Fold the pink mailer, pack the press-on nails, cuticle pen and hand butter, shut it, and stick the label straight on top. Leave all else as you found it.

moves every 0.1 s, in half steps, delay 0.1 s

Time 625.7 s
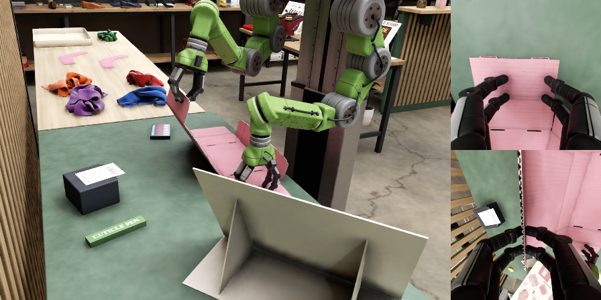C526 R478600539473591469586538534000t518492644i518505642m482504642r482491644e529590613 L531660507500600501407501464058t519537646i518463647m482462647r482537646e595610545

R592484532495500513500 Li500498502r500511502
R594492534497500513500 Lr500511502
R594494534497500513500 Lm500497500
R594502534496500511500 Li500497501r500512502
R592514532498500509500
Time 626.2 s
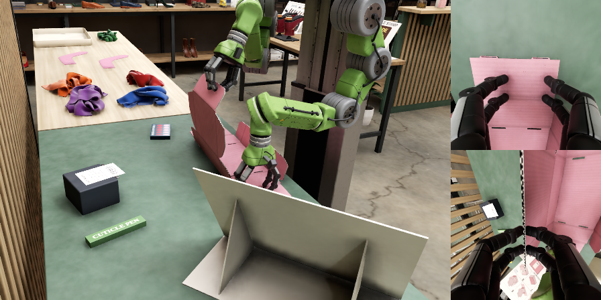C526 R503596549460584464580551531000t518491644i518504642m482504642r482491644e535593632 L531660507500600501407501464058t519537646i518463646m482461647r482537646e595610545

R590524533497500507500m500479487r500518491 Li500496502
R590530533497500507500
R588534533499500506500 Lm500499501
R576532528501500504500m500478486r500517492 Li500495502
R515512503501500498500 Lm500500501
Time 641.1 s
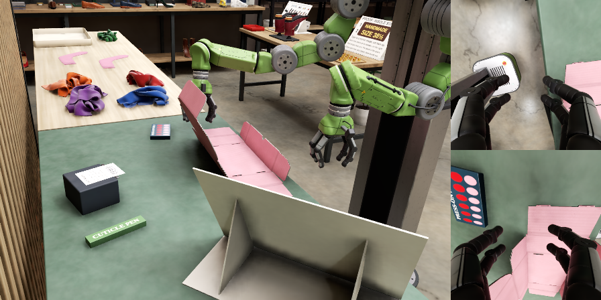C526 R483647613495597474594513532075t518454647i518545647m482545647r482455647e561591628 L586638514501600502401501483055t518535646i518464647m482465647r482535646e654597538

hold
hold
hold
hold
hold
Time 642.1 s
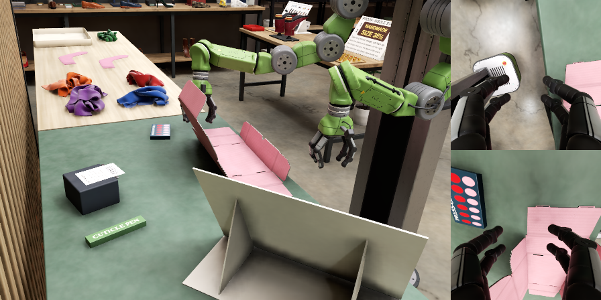C526 R482648613496597474594512532075t518454647i518545647m482545647r482455647e561590628 L584638514501600502401502483055t518535646i518464647m482465647r482535646e652597537

R500502498e496498499 L419490551500492500500e437482494
R500504498e496502499 L420492553499494502500
R500504500 L418492554499494504500
R502504500 L420490553501494504500
R504504499 L420490553501494504500
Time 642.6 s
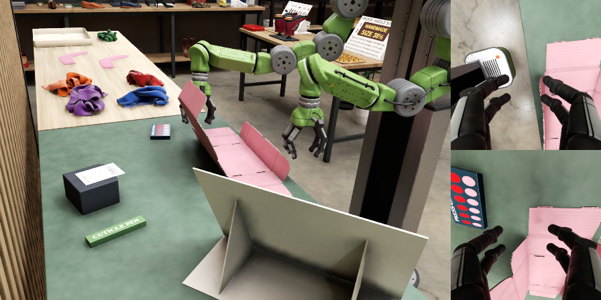C526 R481649613496597475594512532075t518454647i518545647m482545647r482455647e561591628 L562636528501600501403501477055t518535646i518464647m482465647r482535646e634594537

R504504499 L420492555501492504500
R504504499 L420494553501492504500
R503504497 L420496553501494504500
R503506497 L420502553501494504500
R504506499 L419506551501494504500
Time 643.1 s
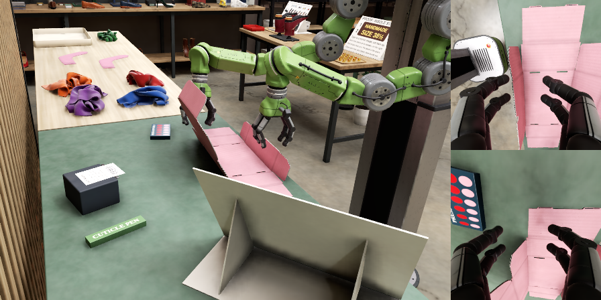C526 R481650613496597474594512532075t518454647i518545647m482545647r482455647e561591628 L540635543500600501404501472055t518535646i518464647m482465647r482535646e613591541

R504504499 L419510551500494502500
R504504499 L425512548500494502500
L456508531
L486500511
hold
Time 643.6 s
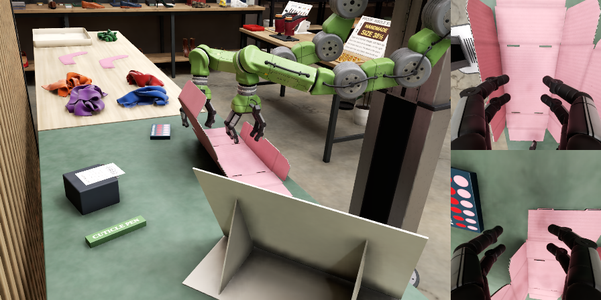C526 R481652613496597474594512532075t518454647i518545647m482545647r482455647e561592628 L523638554501600501405501467055t518535646i518464647m482465647r482535646e599585545

L505498497
hold
hold
R500498500
hold
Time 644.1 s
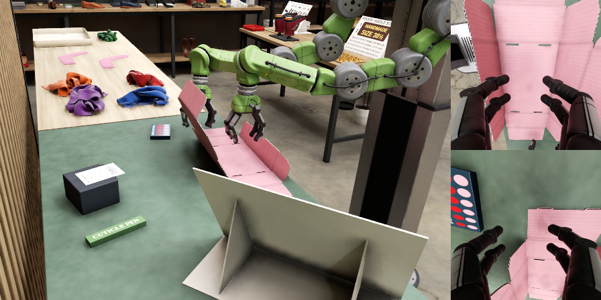C526 R481652612496597474594512532075t518454647i518545647m482545647r482455647e561592628 L523638553500600501405500467055t518535646i518464647m482465647r482535646e600586545

R504496499
hold
hold
hold
R505516487 L504534501
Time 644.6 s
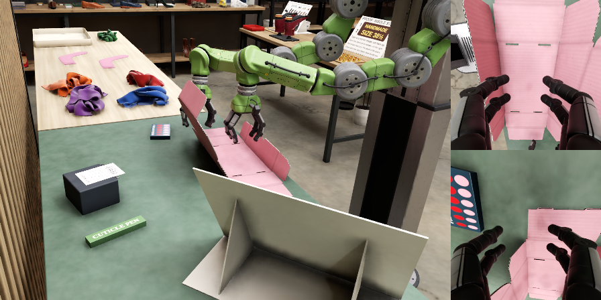C526 R481652612496597474594512532075t518454647i518545647m482545647r482455647e561592628 L523638553500600501405500467055t518535646i518464647m482465647r482535646e600586545

R508532473 L506570501
R511526469 L507586503
R512508471 L507580503
R513498475 L508564500
R513496475 L508546500
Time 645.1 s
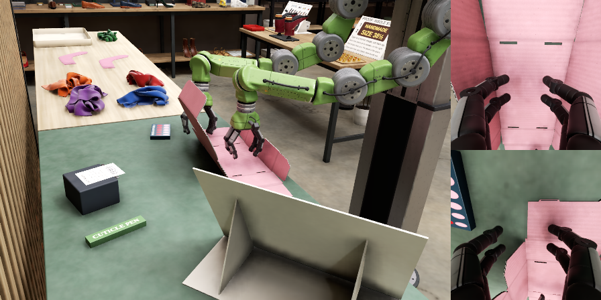C526 R483657607496597475594512532075t518454647i518545647m482545647r482455647e563594625 L523655554500600501405501467055t518535646i518464647m482465647r482535646e601591546

R515498474 L508534500
R517498478 L506530501
R532498495 L508532498
R550500511502498500500
R557492507506500499500 Lr500500501
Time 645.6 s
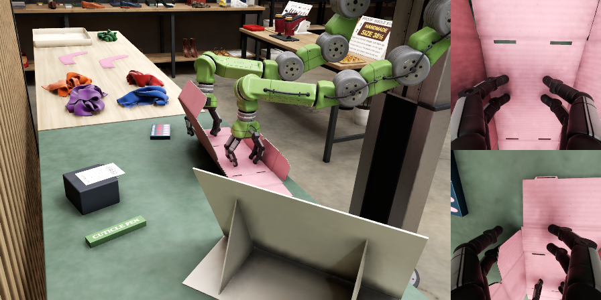C526 R490656602495597475594513532075t518454647i518545647m482545647r482454647e570598624 L524660554499600501405500467055t518535646i518464645m482464646r482535646e600592546

R558484493512502497500 Li500502502m500501501
R556484477516500496500r500502500 Lt500501501
R551488464518500496500r500503500 Lr500501501
R542494451515500494500 Li500503502
R530502444511500495500 L510532500t501502500m500502501
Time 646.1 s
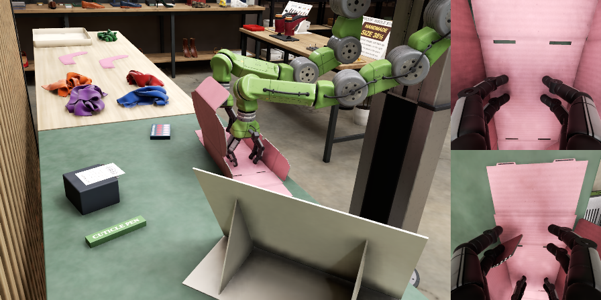C526 R504653598496599487594508532075t518454647i518545647m482545647r482453647e582600620 L524660554499600501405500467055t518534646i518463646m482464646r482534646e600592546

R514508445r500503500 Lt501502500i500503502r500502501
R503510460 L510532500502498500500
R493504512 Lt500501501m500502502
R489498568 Li500503503
R489498597501504498500r500499500 L508532500
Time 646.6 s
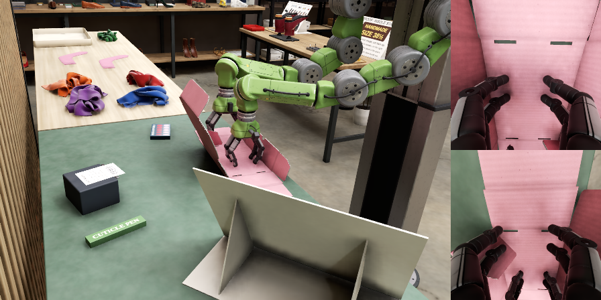C526 R507654593498599490594505533075t518454647i518545647m482545647r482456647e582600620 L524660554500600502406500467055t519535647i518464646m482465647r482535646e600592545

R492500600505512495500 Lm500502501
R500498598507518494500r500498500 Li500503502
R505494591509520494500 Lm500501500r500501501
R503496557507514494500 Lt499501500
R500500518
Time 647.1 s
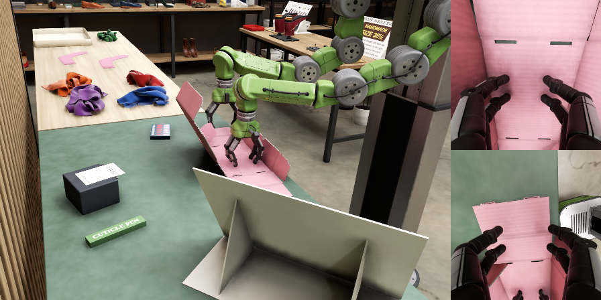C526 R507653619501600494598500520075t518454647i518545647m482545647r482455647e582599626 L524660554500600501406501467055t519536647i518465647m482465647r482535647e600591545

R498500500 Lt499500500i500503501
hold
hold
Lm500501500
R496502499
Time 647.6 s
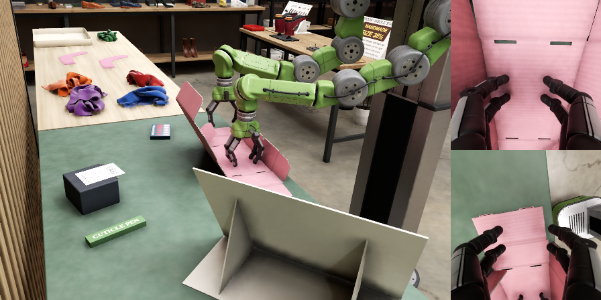C526 R507653620502600495598499520075t518454647i518545647m482545647r482455647e582599626 L524660554500600501406500467055t518536647i518464647m482465647r482535647e600591545

R494504499 Lm500502499r500502500
hold
Lt500500499
Lm500499500
hold
R507504503 Lt501499500
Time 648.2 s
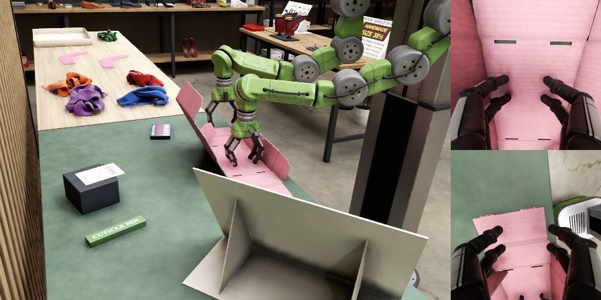C526 R506653620502600495598499519075t518454647i518545647m482545647r482455647e581599626 L524660554500600501406500467055t518536646i518464646m482466646r482535646e600591546

R524510513503502497500 Li500504502
R537516520505504495500 Lm500498501r500502502
R542518523504506493500 Lt500500501
R535514508503504493500 Li500505502r500503502
R526508480
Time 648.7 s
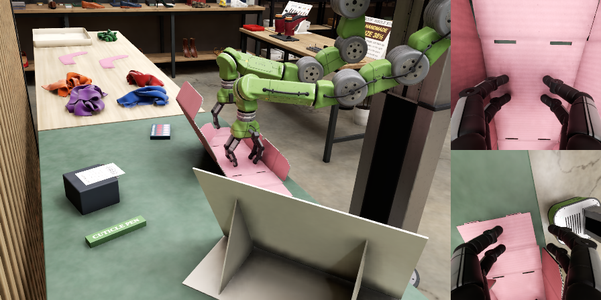C526 R514656624505600498599496516075t518454647i518545647m482545647r482455647e588601627 L524660554500600501406500467055t519535647i518464646m482466647r482535646e600591545

R519504457501500498500
R515502449 Lt499500500m500497500
R500498455
R470492468
R451486474499500502500 Li500505502
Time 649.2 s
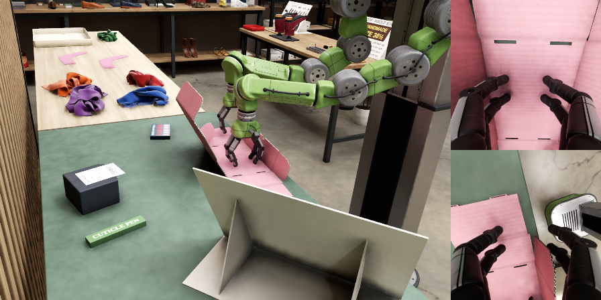C526 R517656614506600499599494516075t518454647i518545647m482545647r482455647e588601624 L524660554499600501406500467055t518535647i518464646m482464647r482535647e600592546

R448486469495496505500 Lm500500501r500503501
R457490457493492506500 Lm500501500
R471494447492486508500
R487504442492482508500 Li500505502
R496514439492482508500
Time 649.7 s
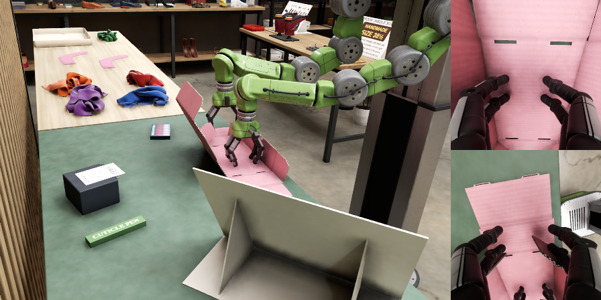C526 R507653603502600494597500524075t518454647i518545647m482546647r482455647e581600621 L524660554500600501406500467054t518535647i518464646m482464647r482535647e600591545

R505518441494486508500 Lm500501500
R510516446495492505500m500498500 Lt501501500
R512512454
R508508465m500499499
R507506476500500500500
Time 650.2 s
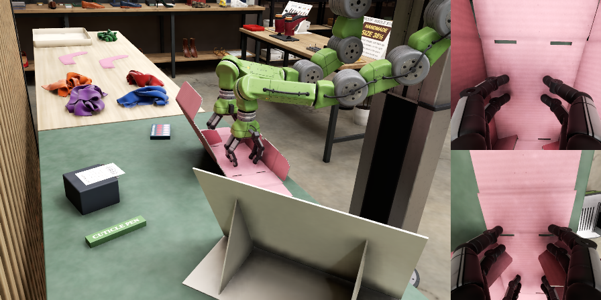C526 R509656589498599490594505533075t518454647i518545647m482544647r482454647e583602617 L524660554500600501406500467055t519536647i518464646m482465647r482535647e600591545

R505504485 Lt500499500
R502502491m500501500 Lr500504501
hold
Rm500502500 Lt499500500i500506502
hold
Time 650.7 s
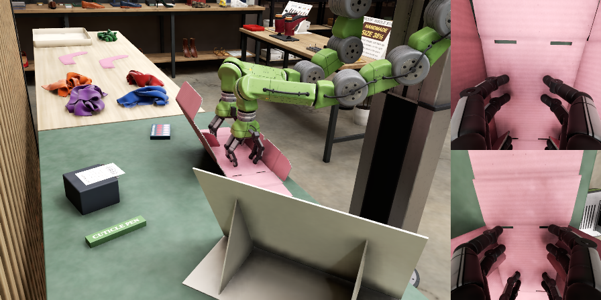C526 R510657586498599490594505533075t518454647i518545647m482544646r482455647e583602617 L524660554500600501406500467055t519535647i518464646m482465647r482535647e600591545

Rm500502501
hold
hold
R488496529t500504500i500496500m500496500r500505500 L508522498t500505500i500500502m500495500r500509501
R477490559 L508510498t500501500i500504502m500500501r500505501
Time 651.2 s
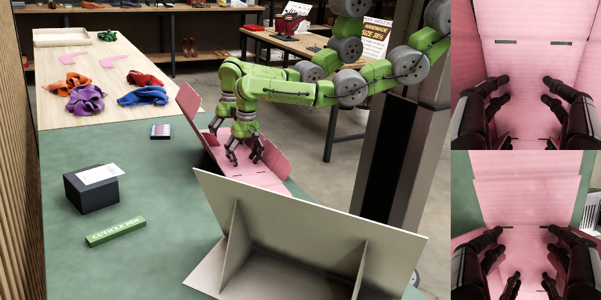C526 R510657587498599490594505533075t518454647i518545647m482546647r482455647e583602618 L524660554500600501406500467054t518536647i518465647m482465647r482536647e600592546

R473486572t500504500i500496500m500496500r500505500 L506494499t500499500m500501500
R475480569t500505500i500495500m500495500r500505500 L504472499500500502500r500502501
R485460553i500495500m500495500 L504434499i500501500r500499500
R495440532502500501500t500501500i500499500m500499500r500501500 L505408497t500502500i500495499m500497500r500499499
R500426518t500506499i500491499m500491499r500510499 L505412485500500502500t500508500i500488498m500492500r500505499
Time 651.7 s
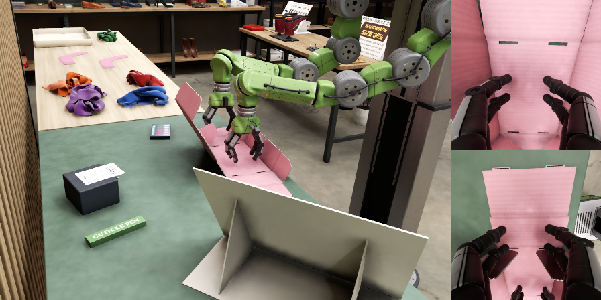C526 R503650603498599490594505533061t518461647i518538647m482539647r482462647e580598622 L524651554499600502406500467051t518536647i518468648m482465647r482539647e602591545

R500424508504500501500t500502500i500497500m500498500r500502500 L503432467502500501500t500510500i500487499m500490500r500507500
R502432491t500505499i500494499m500494499r500506499 L504470436505500503500r500506500
R508444472503500497500t500501500i500501500m500501500r500498500 L504502409508500506500
R517460449503502497500 L509518397508500506500
R524474433505502497500t500499500 L513518394506502507500
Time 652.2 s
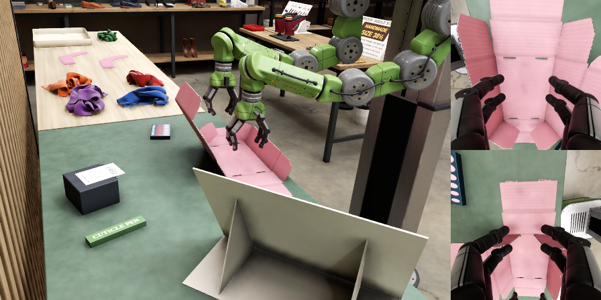C526 R504632602498600492594504533052t518466646i518533646m482534646r482467646e578591620 L525641539495600506406497467074t518546647i518455647m482455647r482545647e605591536

R530490427505500497500 L513516396506502509500
R531502429 L511518397506500509500
R533514431504498499500 L503520399506500509500
R534524433 L492522401508500508500
R534532435503500497500 L470532416509500510500
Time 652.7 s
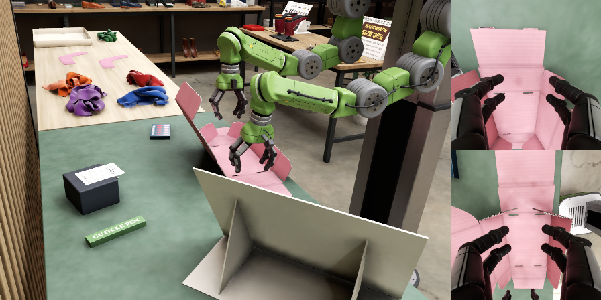C526 R512632583499600497594501533054t518465646i518535647m482535646r482465646e581592613 L526646511488599512406493468075t518546647i518455647m482455647r482545647e607592523

R532532443 L455534437507500513500
R521520466 L465522465505500511500
R510506490
hold
hold
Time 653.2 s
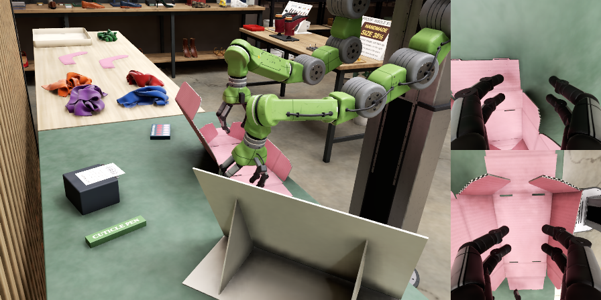C526 R517638573501600498594500533054t518465646i518535647m482535646r482465646e582594610 L518652499482597518406488467075t518546647i518455647m482455647r482545647e603590517

hold
R500500500
hold
R502498501
hold
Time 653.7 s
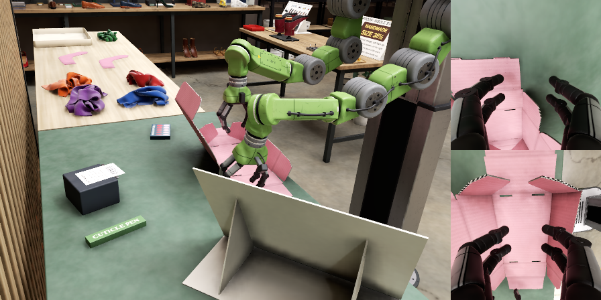C526 R517638573501600498594500533054t518465646i518535647m482535646r482465646e582594610 L518652500481597517406488467075t518546647i518455647m482455647r482545647e603590517

hold
hold
hold
R502536500e502508500 L502518516
R502572500e507526503 L501534531e499506506
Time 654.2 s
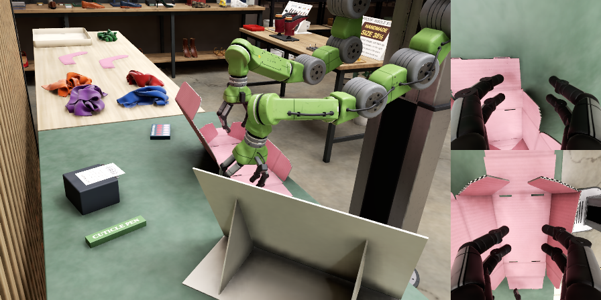C526 R517638573501600498594500533054t518465646i518535647m482535646r482465646e582594610 L519652500481597517406488467075t518546647i518455647m482455647r482545647e603590517

R502586501 L500528535
R502580501 L495506530
R505566503 L494500528
R507546503 L494498526
R504534501 L496498526
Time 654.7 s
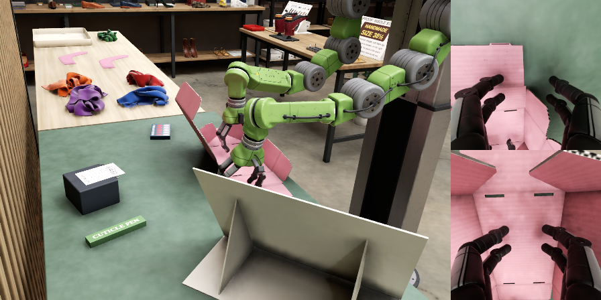C526 R517659573501600498594499533054t518465646i518535647m482535646r482465646e585602611 L517657508481597517406488467075t518546647i518455647m482455647r482545647e602591522

R504530501 L500498525
R507528503 L522498524
Rm500499501 L543496525500500498500
R507528503r500500501 L548490532496498493500
Rt500499501i500499502 L540482542491498490500
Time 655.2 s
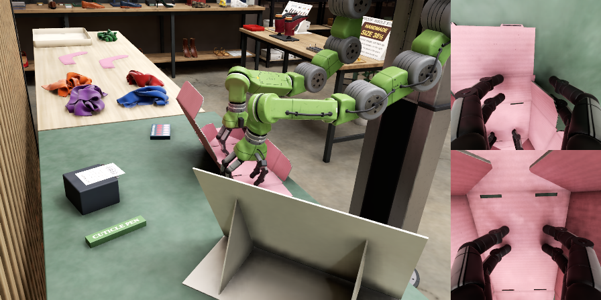C526 R517660573500600499594500533054t518465646i518536645m482536646r482465646e584602611 L523656515482597516406488467075t518546647i518455647m482455647r482547647e609596526

Rr500499501 L529482553489500488500
L516486562491500488500
Ri500499502m500498501 L502494563491500488500r500497500
Rt501498501 L489500560493500489500
Ri500499503 L479508552
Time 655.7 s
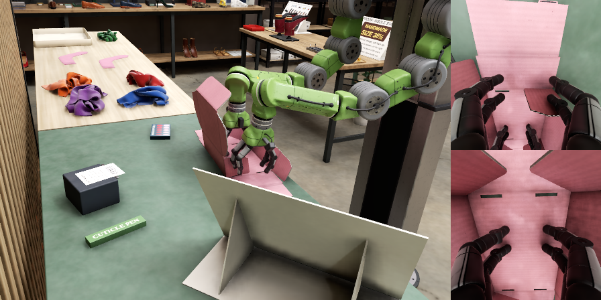C526 R517660573500600499594500533054t518466647i518536646m482536646r482465646e584602611 L528652529491599507406494466075t518546647i518455647m482455647r482547647e609596534

L479510536500502498500
Rm500498501 L505504487r500499499
Rt500498500m500498501 L536498440500500500500
Rr500498501 L555500420500494498500
L561504418499488494500r500501500
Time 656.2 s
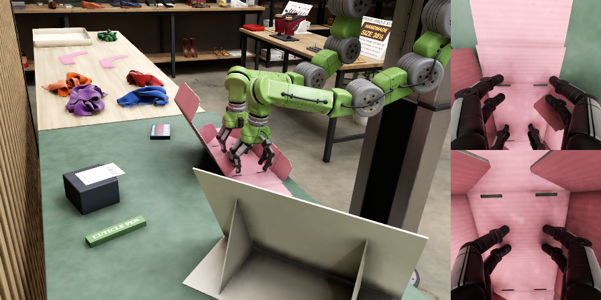C526 R517660573501600499594500533054t519465647i518535646m482536647r482465647e584602610 L530653527492599506406495466075t518546647i518455647m482455647r482544646e612598532

Rt500498500i500499502 L564502422500482490500r500502501
L562496430499480488500
L540496458498486492500
L515500484
Rt500501500
